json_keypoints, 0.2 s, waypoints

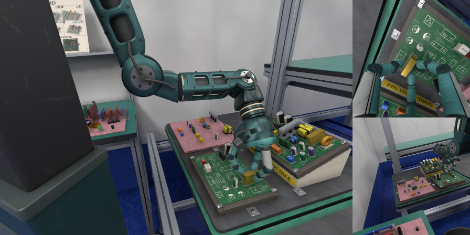R 200 -324 0, -9 -3 -100, 77 63 -8, 33, tips 0 -25 152, 21 12 152, -21 12 152. Base. Camera -208 -304 334, 83 40 -40, 41 -91 -6
{"arm": {"points": [211.0, -321.1, 119.7, 180.1, -340.8, 2.4, 220.6, -307.4, -2.1], "thumb": [0.0, -25.4, 152.1], "index": [20.8, 12.0, 151.7], "middle": [-21.3, 12.3, 152.2]}, "base": [0.0, 0.0, 0.000]}

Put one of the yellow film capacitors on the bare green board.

{"arm": {"points": [211.0, -320.6, 125.1, 179.8, -340.7, 7.8, 220.9, -306.7, 3.3], "thumb": [0.0, -26.0, 152.3], "index": [20.7, 12.5, 151.7], "middle": [-21.9, 12.0, 152.4]}, "base": [0.3, 0.0, 0.001]}
